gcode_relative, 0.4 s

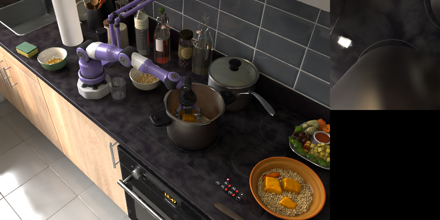R 447 138 25, -3 15 -99, 73 67 9, 71. Camera 1063 -630 1048, -50 51 -71, 72 70 -1

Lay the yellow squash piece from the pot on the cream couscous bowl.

G91 G1 X-0.3 Y-0.1 Z-0.6 A0.0 B0.0 C0.0 S46.8
